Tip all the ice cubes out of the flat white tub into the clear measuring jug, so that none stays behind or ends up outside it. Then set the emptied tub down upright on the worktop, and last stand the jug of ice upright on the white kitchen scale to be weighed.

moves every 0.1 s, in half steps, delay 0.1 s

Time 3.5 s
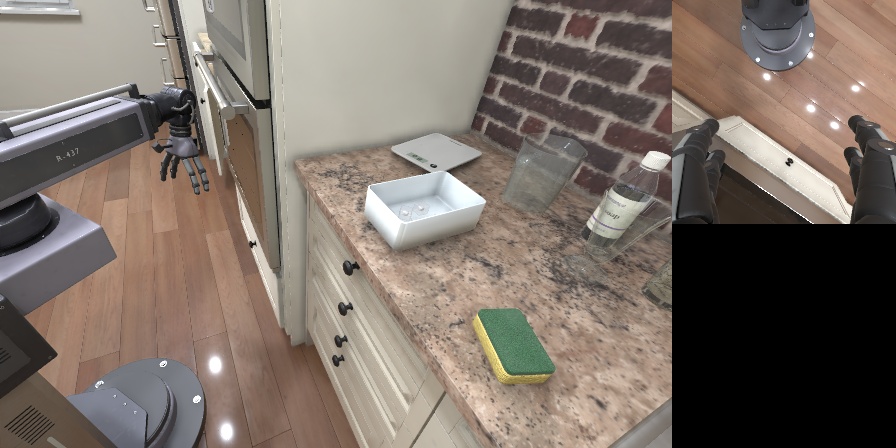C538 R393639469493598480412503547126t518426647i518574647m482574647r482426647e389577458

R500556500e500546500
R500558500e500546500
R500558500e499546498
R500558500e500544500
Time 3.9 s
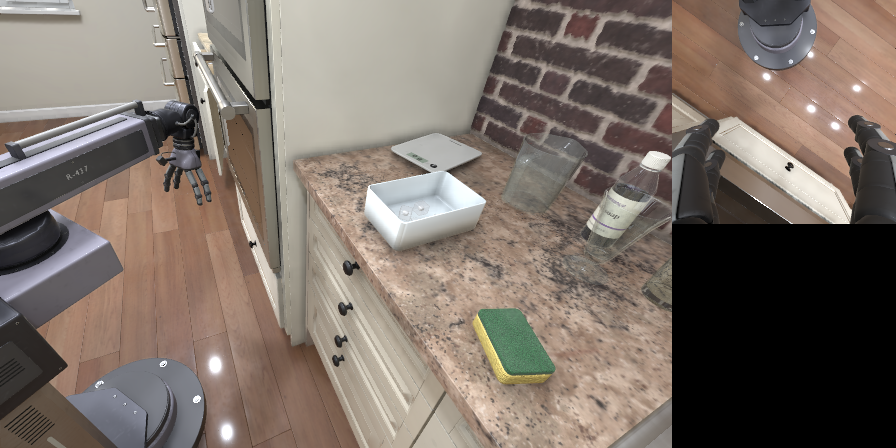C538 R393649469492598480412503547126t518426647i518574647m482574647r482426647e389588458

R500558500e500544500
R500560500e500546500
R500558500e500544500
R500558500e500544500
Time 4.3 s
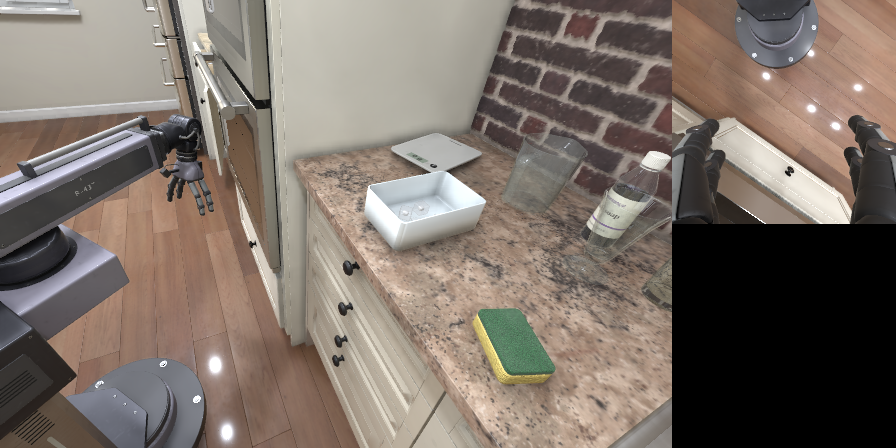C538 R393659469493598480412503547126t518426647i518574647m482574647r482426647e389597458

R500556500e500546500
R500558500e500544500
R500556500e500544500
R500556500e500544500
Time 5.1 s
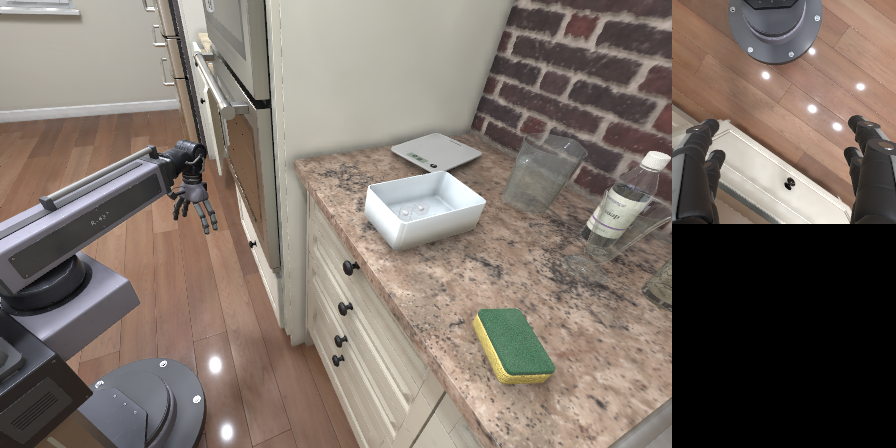C538 R393679469492598480412503547126t518426647i518574647m482574647r482426647e389617458

R500556500e500546500
R500550500e501544502
R500544500e502546506
R501534502e501536504
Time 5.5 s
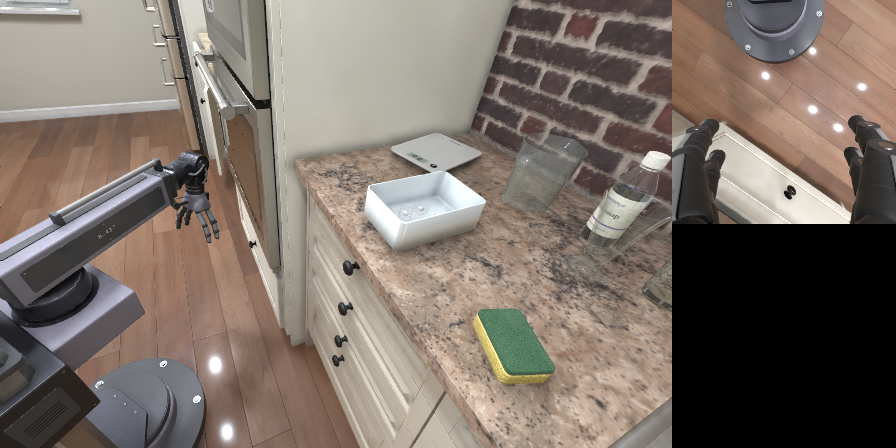C538 R393690468492597479412503547126t518426647i518574647m482574647r482426647e389630458

R500522500e501522502
R500512500e500512500
hold
hold
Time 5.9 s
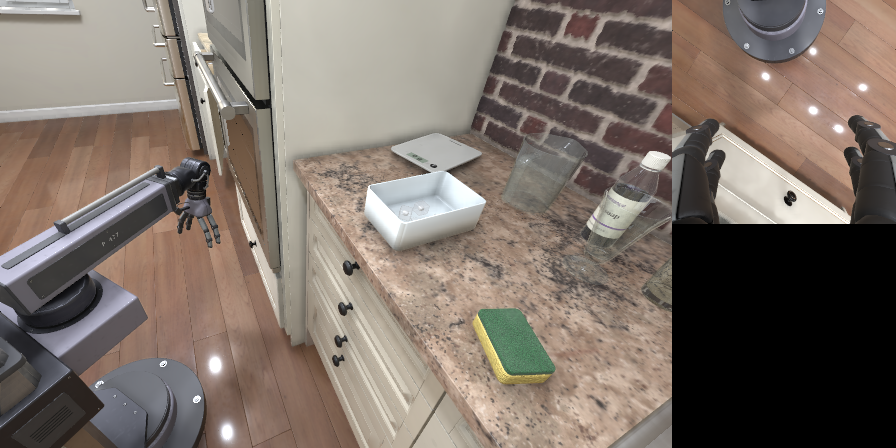C538 R393693469492597479412503547126t518426647i518574647m482574647r482426647e389633458

hold
R500502500
R500506500
R500514500e500514500
R500522500e500522500
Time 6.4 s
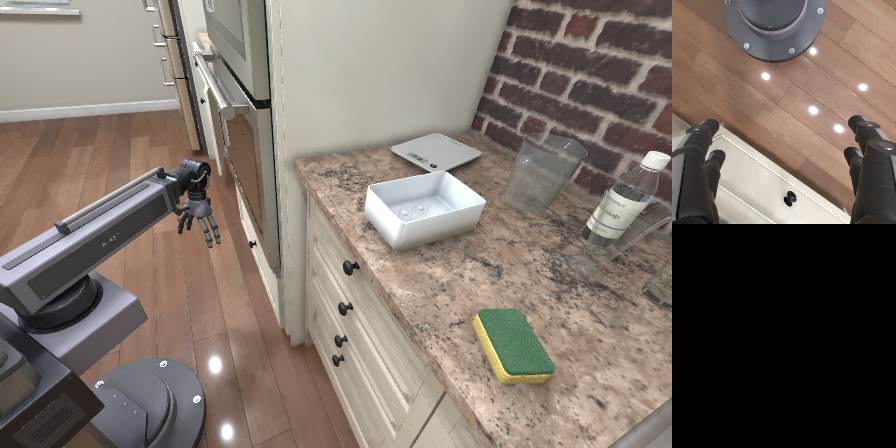C538 R393694469492597479412503547126t518426647i518574647m482574647r482426647e389634458

R500530500e500530500
R500536500e500536500
R500542500e499540498
R500548500e499544498
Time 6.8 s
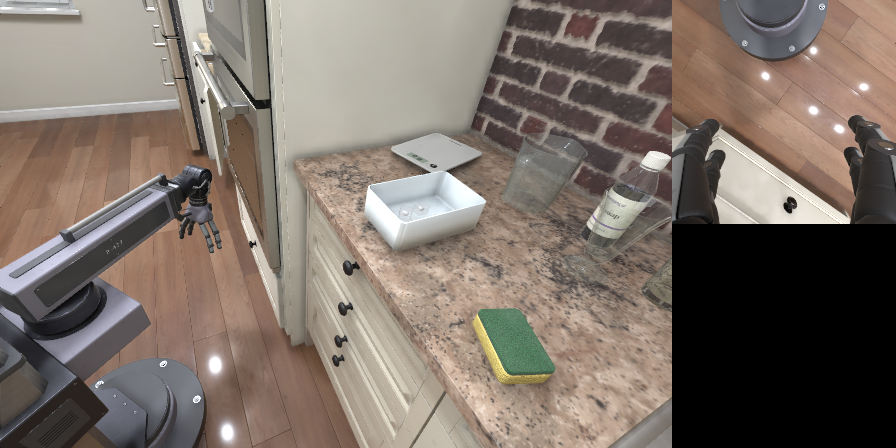C538 R393701469492597479412503547126t518426647i518574647m482574647r482426647e389640458

R500556500e498544494
R500558500e498544494
R500556500e499544498
R500558500e499546498
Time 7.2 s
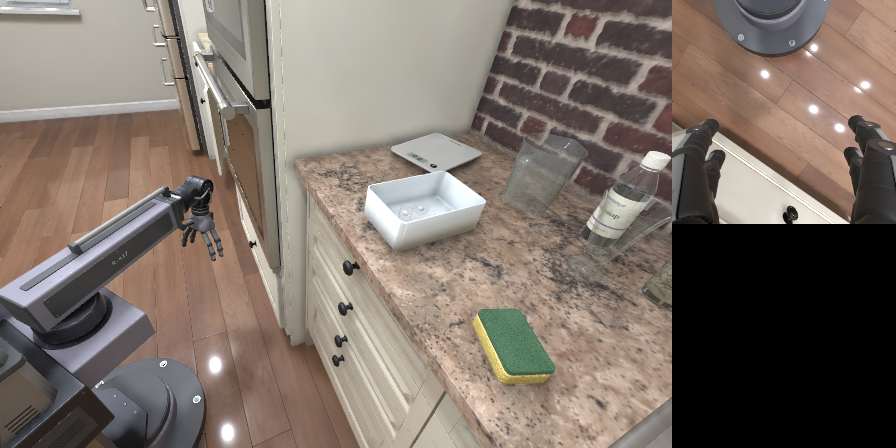C538 R393712469492598480412503547126t518426647i518574647m482574647r482426647e389652458

R500558500e499544498
R500558500e499546498
R500556500e500544500
R500556500e500544500
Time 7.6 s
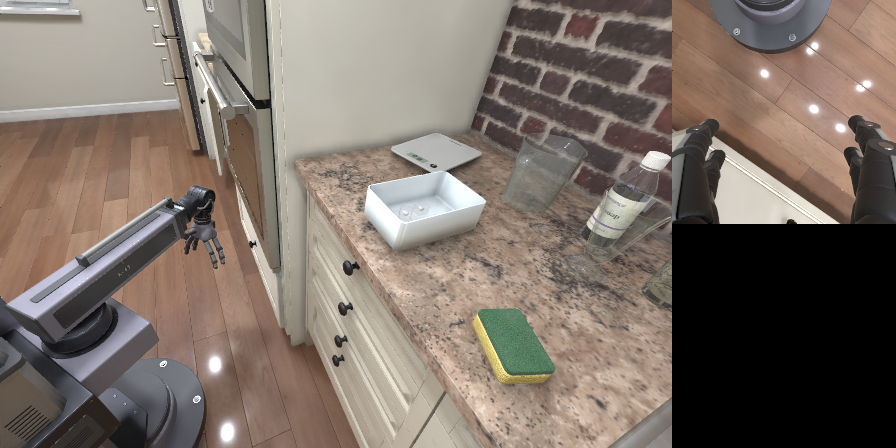C538 R393721469492598480412503547126t518426647i518574647m482574647r482426647e389659458

R500556500e500546500
R500558500e499546498
R500558500e499546498
R500558500e499546498
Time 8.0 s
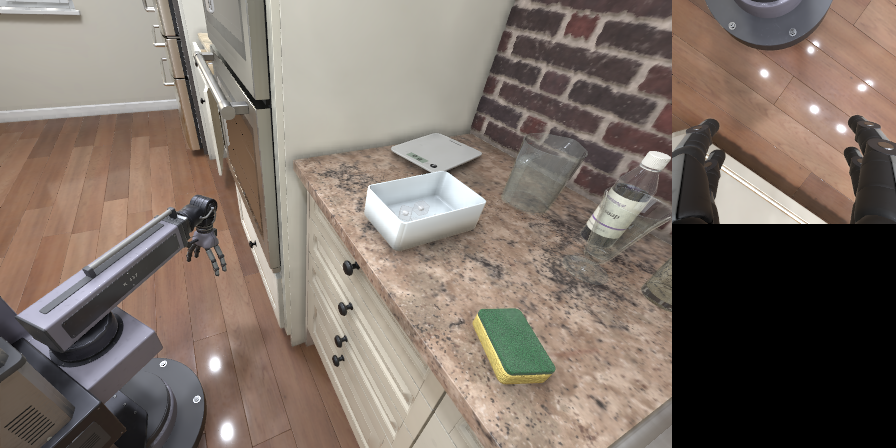C538 R393731469492598480412503547126t518426647i518574647m482574647r482426647e389669458

R500558500e499544498
R500558500e499544498
R500556500e500544500
R500556500e500546500
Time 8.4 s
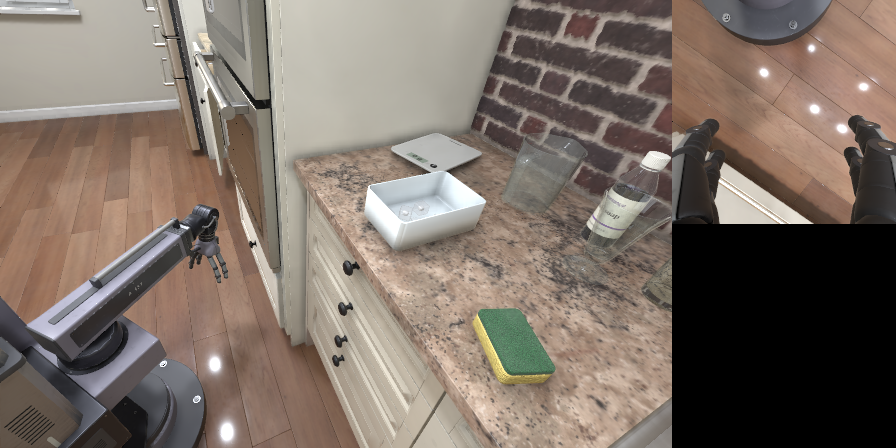C538 R393741469492598480412503547126t518426647i518574647m482574647r482426647e389679458

R500556500e500544500
R500560500e499546498
R500558500e499546498
R500556500e500544500
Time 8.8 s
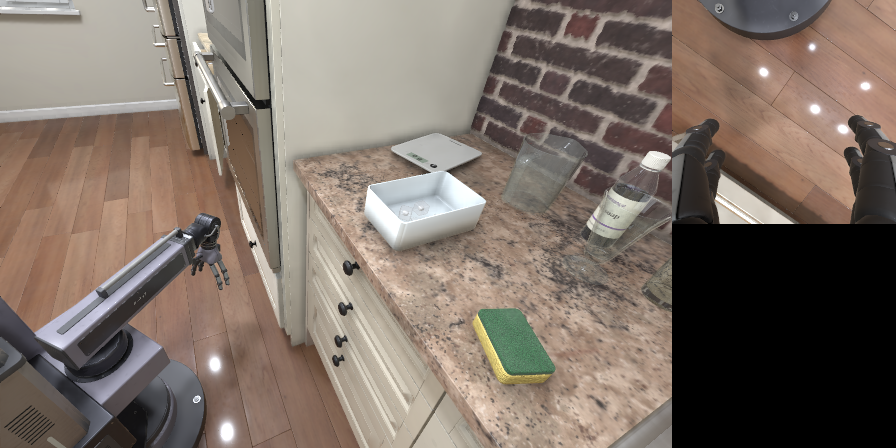C538 R393752469492598480412503547126t518426647i518574647m482574647r482426647e389692458

R500558500e500544500
R500558500e499544498
R500558500e500546500
R500556500e500544500
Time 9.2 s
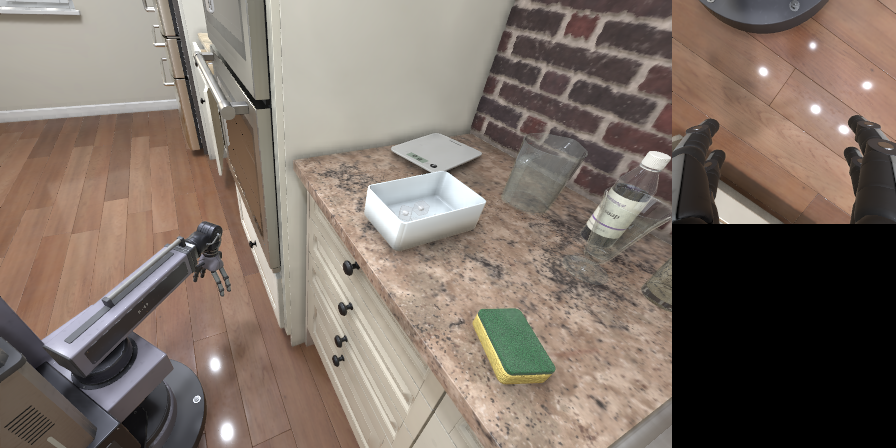C538 R393762469492598480412503547126t518426647i518574647m482574647r482426647e389702458

R500558500e500544500
R500556500e500544500
R500556500e500544500
R500552500e500544500
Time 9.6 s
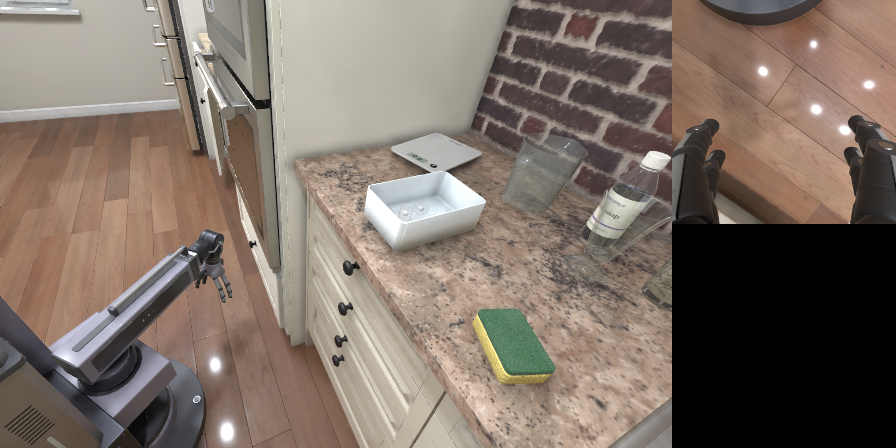C538 R393771469492598480412503547126t518426647i518574647m482574647r482426647e389709458

R500548500e501546504
R500540500e501542504
R500528500e501530502
R500516500e500516500
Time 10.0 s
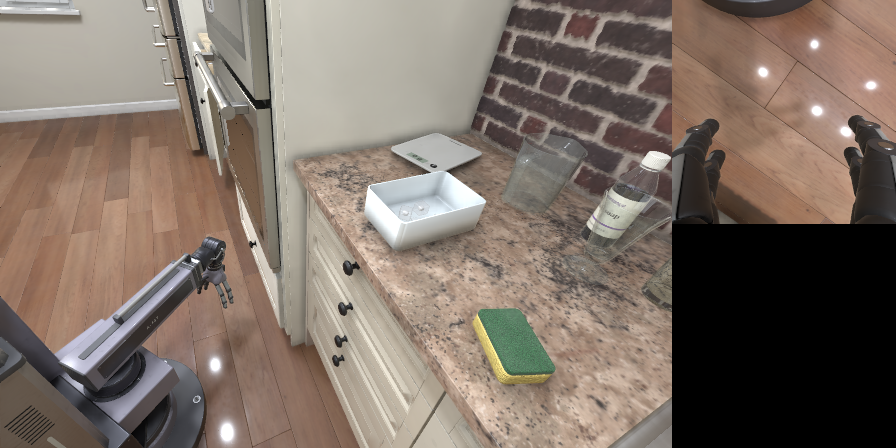C538 R393780469492597479412503547126t518426647i518574647m482574647r482426647e389719458

R500508500e500508500
hold
hold
R510500492498508501500
R526498483497518499500
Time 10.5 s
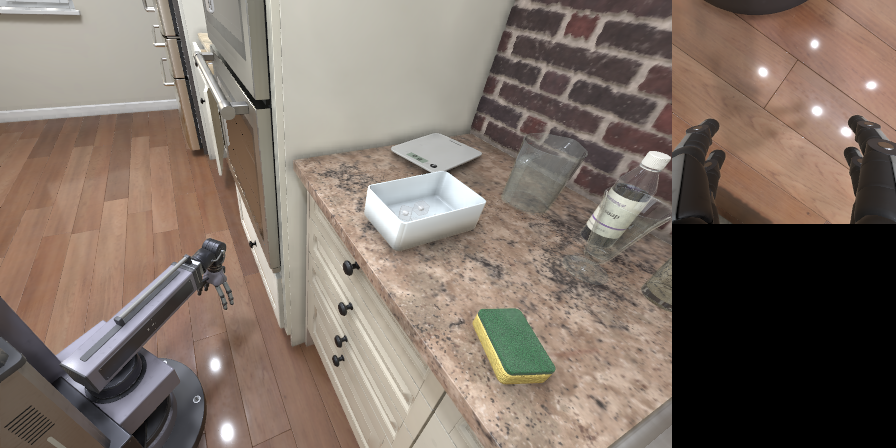C538 R393781469492597479412503547126t518426647i518574647m482574647r482426647e389721458

R549498464493534498500
R569496447489548498500
R583494434486560496500
R591492421484572495500
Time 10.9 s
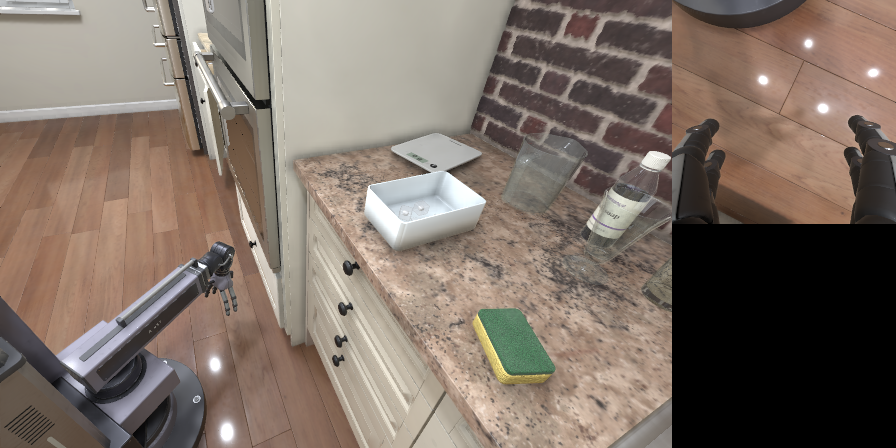C538 R403781462488596477425506566126t518426647i518574647m482574647r482426647e399721454

R587494414484574495500
R584494411484574495500
R579494410484576495500
R572496413485574494500
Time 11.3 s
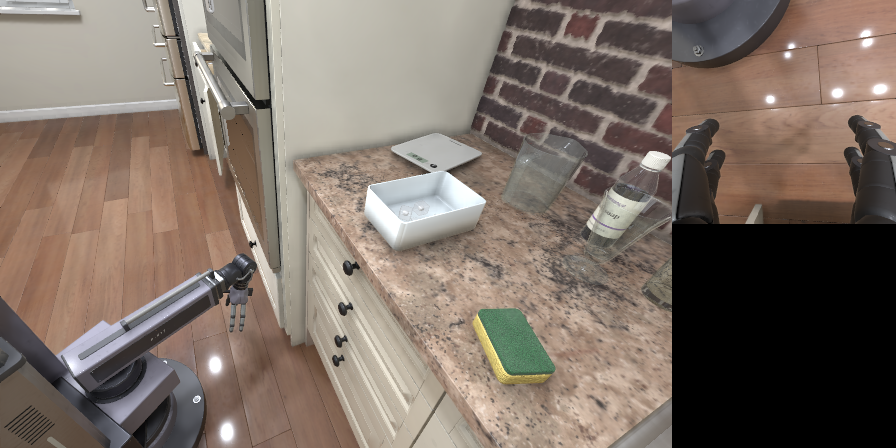C538 R423779441475594476476518595126t518426647i518574647m482574647r482426647e424721436

R564498415485574494500
R560498416487576494500
R559502423489574491500
R557504426489576491500
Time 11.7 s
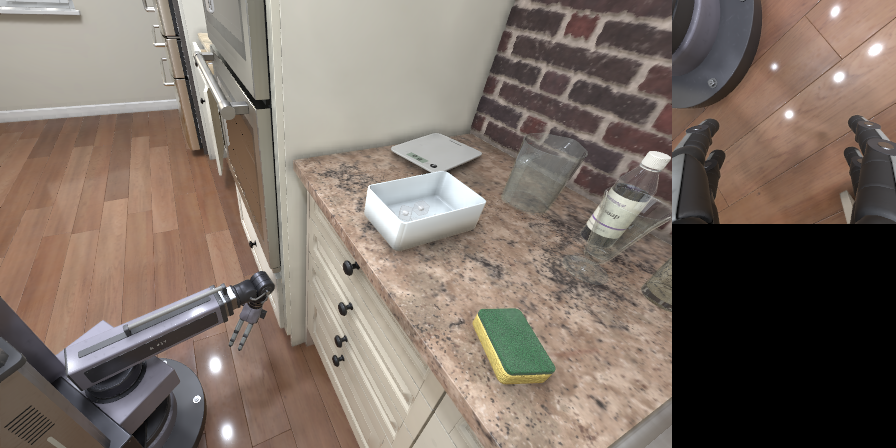C538 R435778426467593482524526594126t518426647i518574647m482574647r482426647e434721422

R557506430490576489500
R558506434492576488500
R557506437492574488500
R557508437494576487500
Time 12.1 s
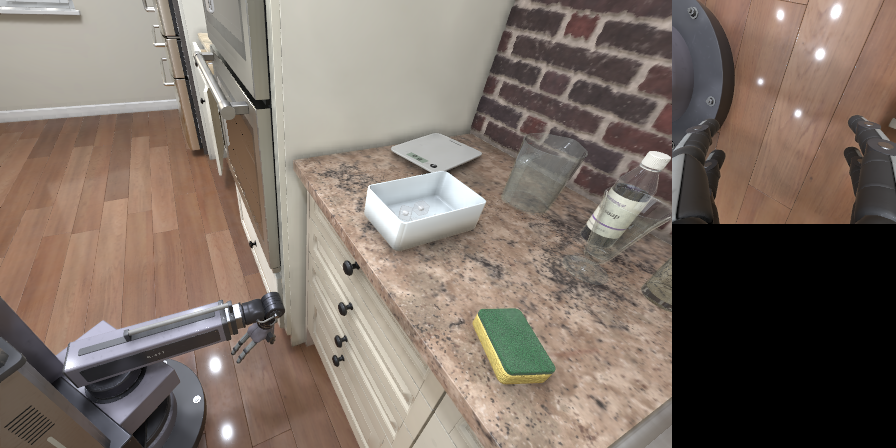C538 R447779411468594495571528564126t518426647i518574647m482574647r482426647e444721405

R557510437495576485500
R561508435495576485500
R561506437499574485500
R563504437501574485500
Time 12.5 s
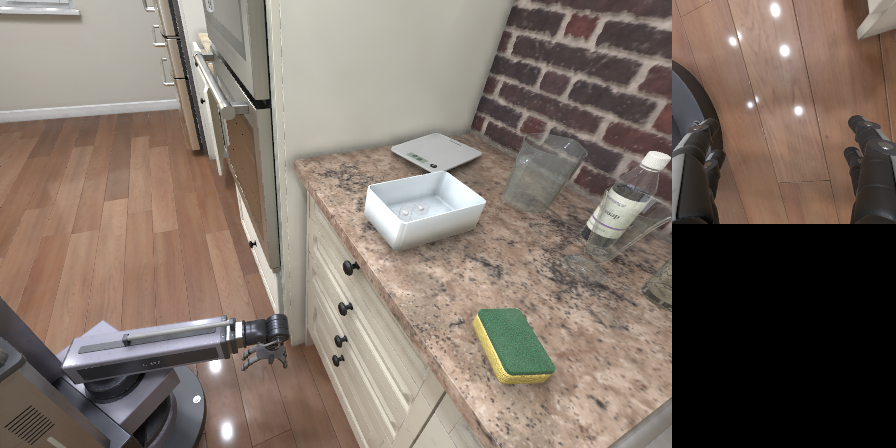C538 R460781398477597508597521514126t518426647i518574647m482574647r482426647e450721388

R566502433504576482500
R572500431508574478500
R576498430511572477500
R580492431514570474500
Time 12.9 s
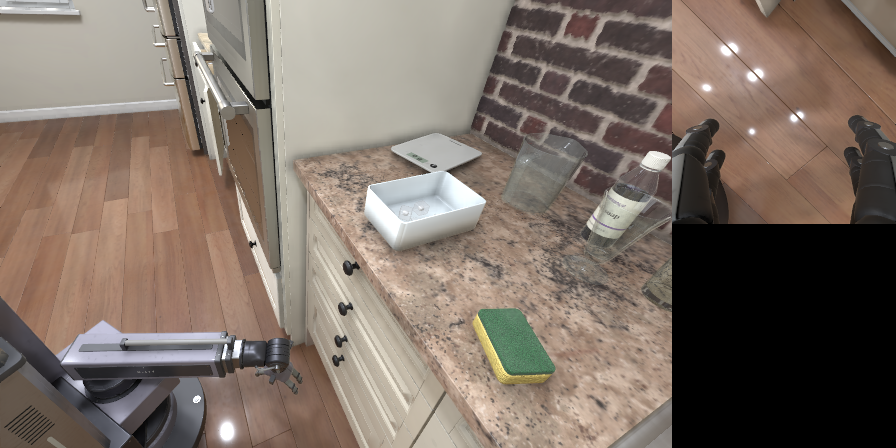C538 R477782382500598520589509456126t518426647i518574647m482574647r482426647e452721367

R586484431517566469500
R590474430518564465500
R583468434518554466500
R568468444515542470500
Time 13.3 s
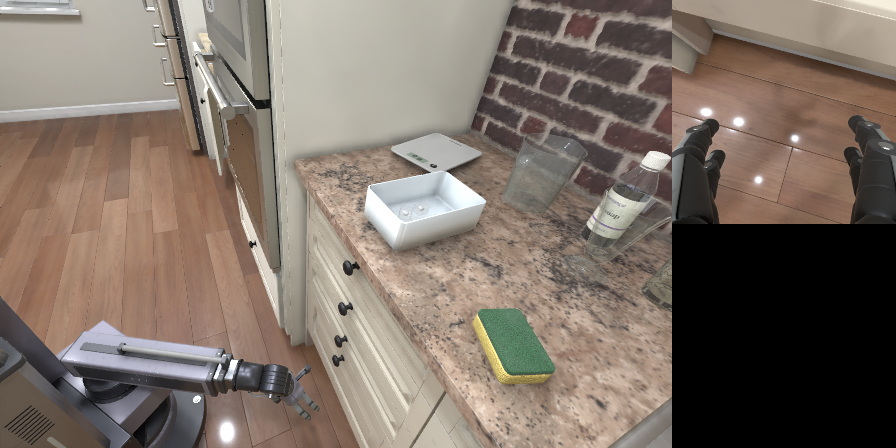C538 R496777367533591525559501419126t518426647i518574647m482574647r482426647e451721354

R547474459511530477500
R528484476508518485500
R513492489
hold
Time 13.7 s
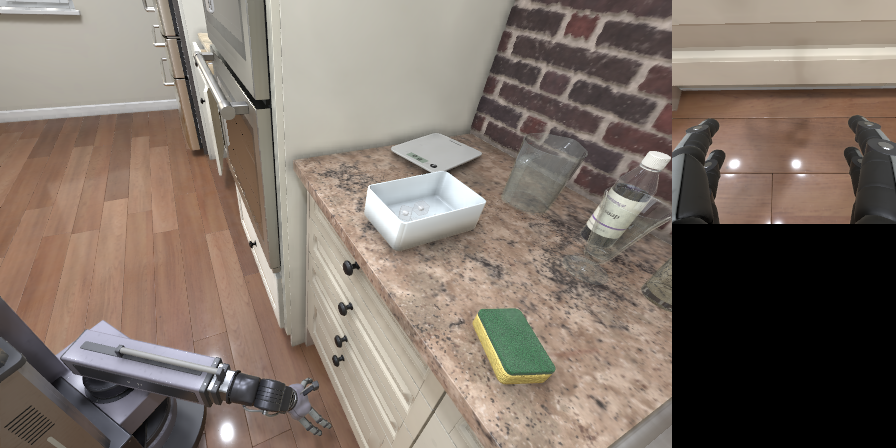C538 R506773360549584524543501410126t518426647i518574647m482574647r482426647e451721350

R500498500499500498500
hold
hold
hold
